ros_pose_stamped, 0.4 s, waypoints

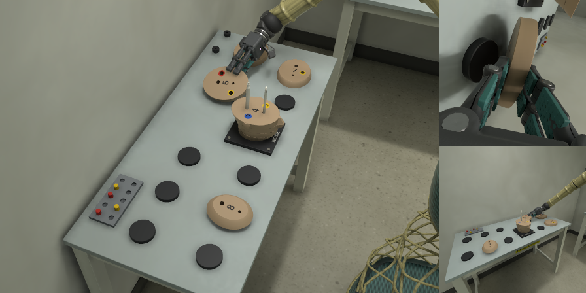R 850 -366 869, 31 86 -40, 14 38 92, 22. Base. Camera 483 945 1932, 21 -65 -73, -95 -31 0
pose: {position: {x: 0.8503, y: -0.3660, z: 0.8690}, orientation: {x: 0.145, y: 0.824, z: 0.539, w: 0.096}}
gripper: {position: 0.0225}
base: {forward: 0.0000, left: 0.0000, turn_left: 0.000}

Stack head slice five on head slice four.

pose: {position: {x: 0.8498, y: -0.3669, z: 0.8777}, orientation: {x: 0.145, y: 0.823, z: 0.540, w: 0.095}}
gripper: {position: 0.0000}
